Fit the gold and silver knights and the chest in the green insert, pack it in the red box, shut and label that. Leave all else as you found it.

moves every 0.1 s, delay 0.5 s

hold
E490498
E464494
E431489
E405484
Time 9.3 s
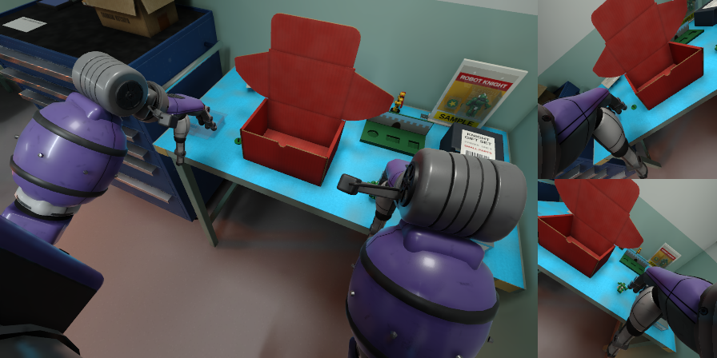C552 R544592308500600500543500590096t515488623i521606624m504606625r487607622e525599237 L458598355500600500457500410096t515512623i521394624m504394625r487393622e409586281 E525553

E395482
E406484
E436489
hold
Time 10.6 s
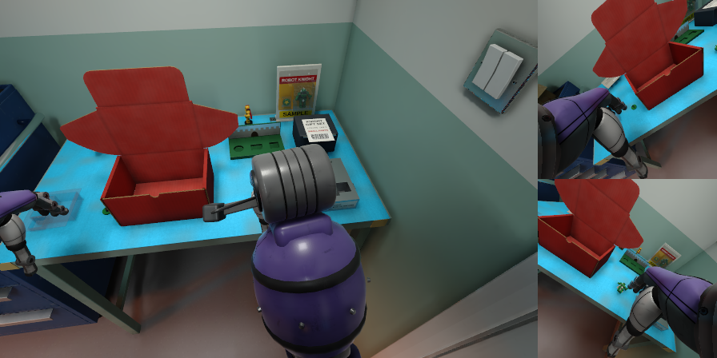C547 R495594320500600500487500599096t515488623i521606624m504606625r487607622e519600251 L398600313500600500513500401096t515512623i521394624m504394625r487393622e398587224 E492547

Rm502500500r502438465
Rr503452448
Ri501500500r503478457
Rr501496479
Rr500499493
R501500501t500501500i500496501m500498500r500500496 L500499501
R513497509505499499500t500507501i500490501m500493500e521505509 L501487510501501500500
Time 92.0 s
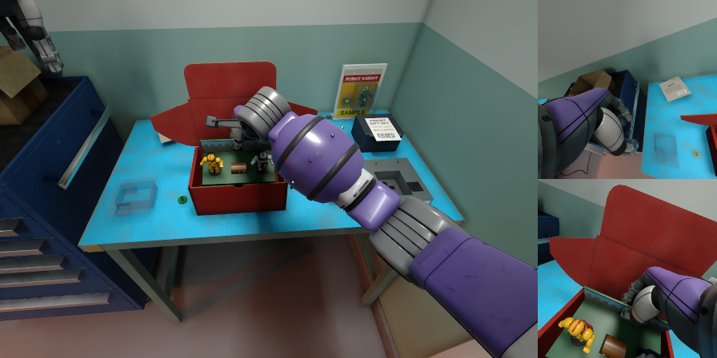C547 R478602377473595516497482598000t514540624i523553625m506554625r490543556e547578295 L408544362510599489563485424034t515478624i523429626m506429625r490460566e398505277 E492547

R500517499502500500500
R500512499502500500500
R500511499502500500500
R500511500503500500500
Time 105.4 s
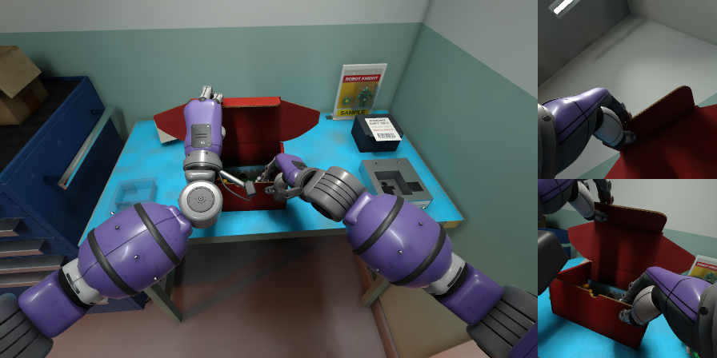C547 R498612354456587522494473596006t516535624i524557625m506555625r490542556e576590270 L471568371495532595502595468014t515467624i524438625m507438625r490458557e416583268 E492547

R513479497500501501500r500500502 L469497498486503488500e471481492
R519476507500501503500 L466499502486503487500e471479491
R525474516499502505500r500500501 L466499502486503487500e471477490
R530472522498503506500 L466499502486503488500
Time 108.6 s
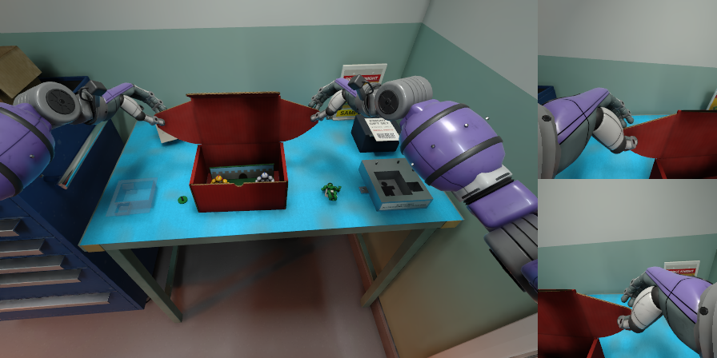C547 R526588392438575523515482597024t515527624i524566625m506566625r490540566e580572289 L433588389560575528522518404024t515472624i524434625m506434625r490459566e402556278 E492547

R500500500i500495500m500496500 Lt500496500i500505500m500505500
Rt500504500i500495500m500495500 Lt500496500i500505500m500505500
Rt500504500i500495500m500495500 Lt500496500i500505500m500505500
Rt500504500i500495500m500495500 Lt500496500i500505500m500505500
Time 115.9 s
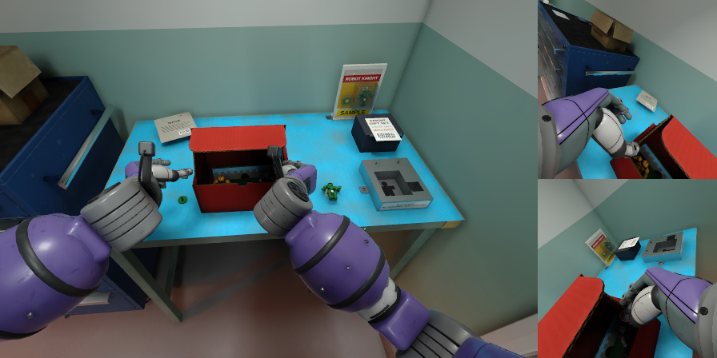C547 R506605360458548577591524535002t515537624i524555626m506554625r490541561e554599266 L448592348544558569588487454045t515483624i523423625m506423625r490459566e395575254 E492547

L498483506495513512500
L503481508496513513500
L508480510497513513500
L510478511497512513500
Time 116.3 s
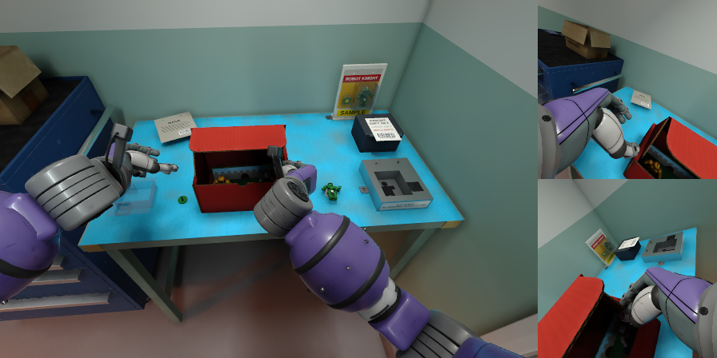C547 R506605360458548577591524535002t515537624i524555626m506554625r490541561e554599266 L443586349547569554577497436045t515483624i523423625m506423625r490459566e387565253 E492547

L511479511497512513500
L513479512497512513500
L515481512497512514500
L519486512496512514500
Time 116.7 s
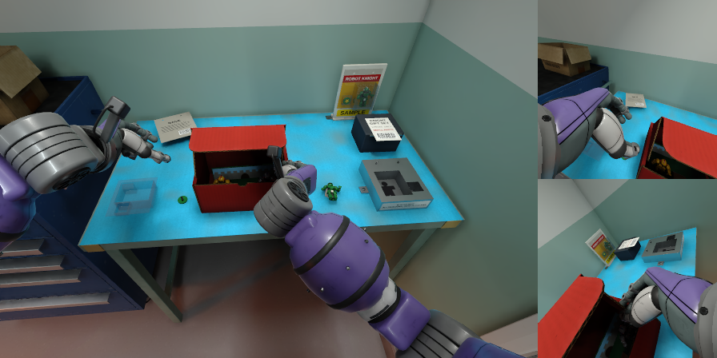C547 R506605360458548577591524535002t515537624i524554626m506554625r490541561e554599266 L444578351543581541563506422045t515483624i523423625m506423625r490459566e386557259 E492547

Rt499505499m500499500 L525490512496512513500e519485527
L532496512497512513500e523487528
L535501512497511513500
L538504512497511513500
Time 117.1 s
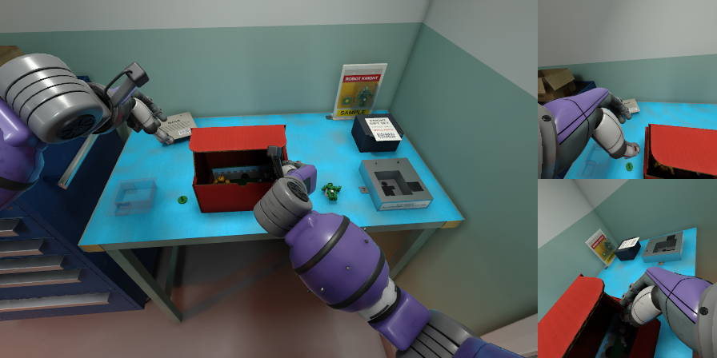C547 R506605360458548577591524535002t515537624i524554626m506554625r490541561e554599266 L449570356532590530546514412045t515483624i523423625m506423625r490459566e391551270 E492547

L539504512497512514500
L541505512497512514500
L534504510497510511500
L520502506498506506500
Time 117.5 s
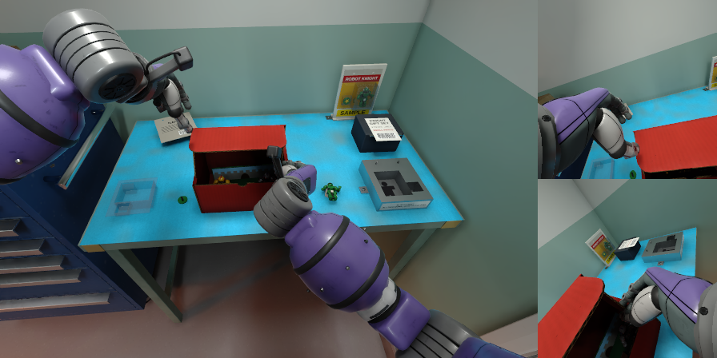C547 R506605360458548577591524535002t515537625i524555626m506554625r490541561e554599266 L461568361517596521526516405045t515483624i523423625m506423625r490459566e402546282 E492547

hold
L499500500501500500500
hold
L500500500
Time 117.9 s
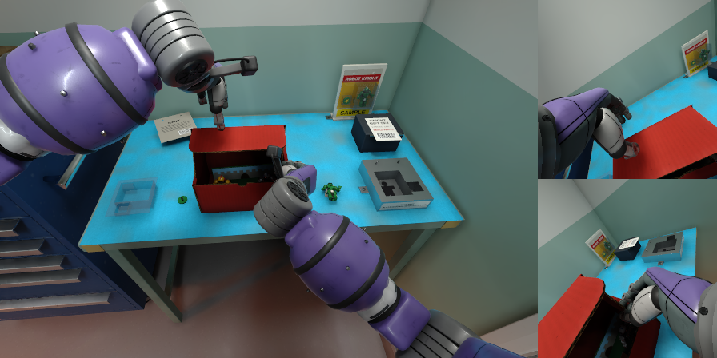C547 R505605360458548577591524535002t515537625i524555626m506554625r490541561e554599266 L477570365501599514506514401045t515483624i523423625m506423625r490459566e417543292 E492547

L500502500
L500510501500499500500e500501500
L500518502499498500500
L500519501499498500500
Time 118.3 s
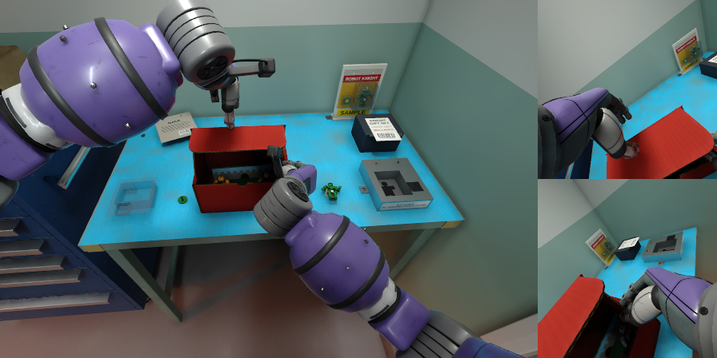C547 R506605360458548577591524535002t515537625i524555626m506554625r490541561e554599266 L479570366499599514504514401045t515483624i523423625m506423625r490459566e419543293 E492547

L500517501
L500516501
L500516502
L499515504
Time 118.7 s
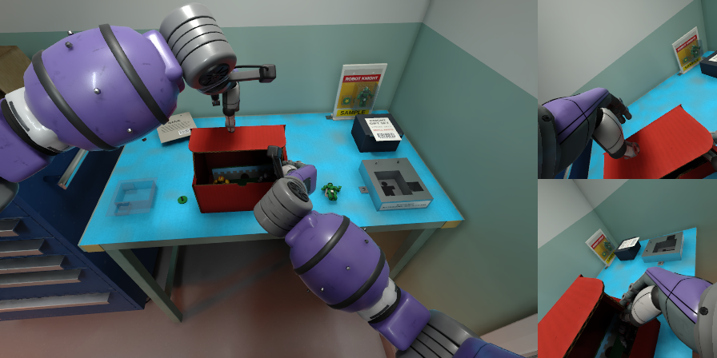C547 R506604360458548577591524535002t515537625i524555626m506554625r490541561e554599266 L479574366499599514506514401045t515483624i523423625m506423625r490459566e419543293 E492547

L499514505
L500513506499500500500t501501501
L499513507498499500500
L499512507495500499500
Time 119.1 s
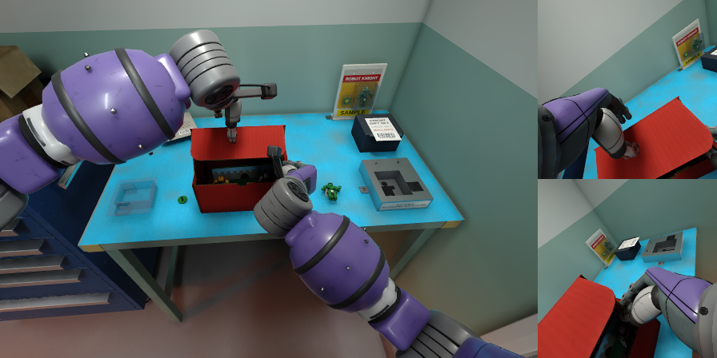C547 R506605360458548577591524535002t514537625i524555626m506554625r490541561e554599266 L479581366499599513507513401045t514483624i523423625m506423625r490459566e419547292 E492547

L499509506494500499500
L499505504t501497500
L500503501
Rt501504498 L499503500500500500500t501495500
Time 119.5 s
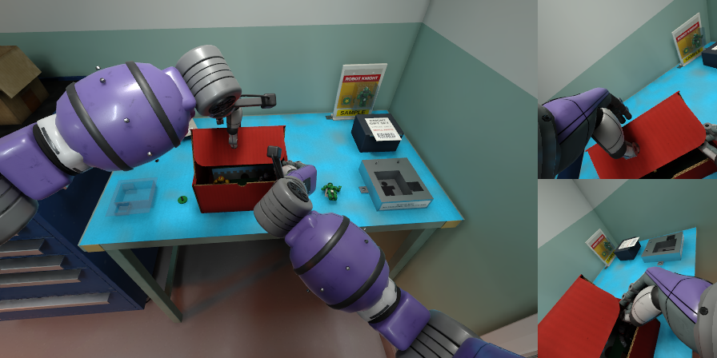C547 R506605360458548577591524535002t514537625i524555626m506554625r490541561e554599266 L479586369499599512507512401047t515485625i523423625m506423625r490459566e421549292 E492547

L499503501t501494500
hold
Rt501503500i499497499 Lt501493499
R500497500t500501500i500499500m500499500
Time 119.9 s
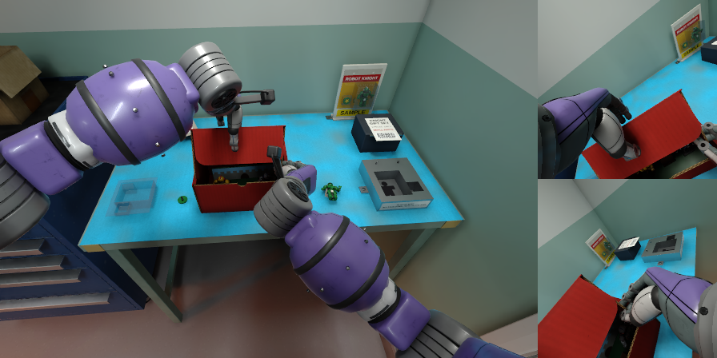C547 R506605360458548577591524535002t514537625i524555626m506554625r490541561e554599266 L479588370500600506507506400049t515487625i523423625m506423625r490459566e423549293 E492547

R500496500t500499500i500501500m500501500 Lt501493499
Rt500498500i500502500m500502500 Lt502494500
Rt500497500i500503500m500503500 Lt502494500
Rt500497500i500503500m500504500
Rt500493500i500508500m500508500r500500502
Rt500493500i500508499m500509500r500499503
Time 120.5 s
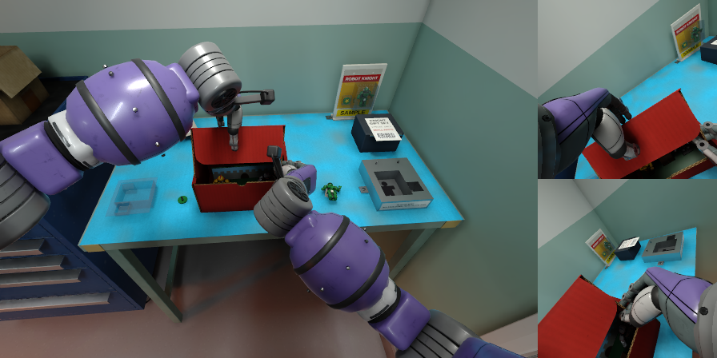C547 R506604360458548577591524535004t515536625i524556626m506554626r490541561e554599266 L479588370500600506507506400047t514485624i523423625m506423625r490459566e423549293 E492547

Rt500495500i500507499r500499504
Rm500504500
Rt501500500i499501500m500502499r500500502
Lt502497500
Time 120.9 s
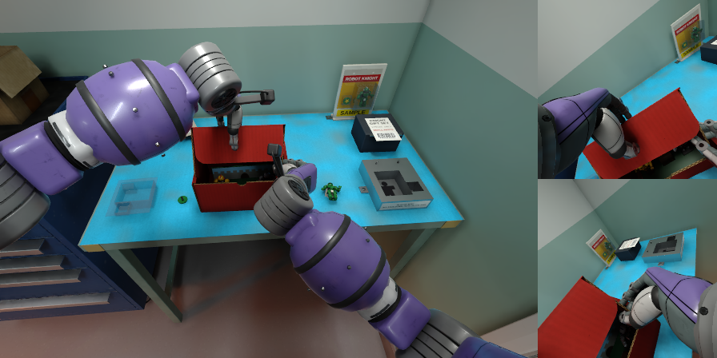C547 R506603360457548577590524535010t514533624i524559626m506558626r490541561e554599266 L479588370500600506507506400045t515484624i523423625m506423625r490459566e423549293 E492547

R500499498r500500501
R501494492m500499500
R503488485 Lt502498500
R505486481
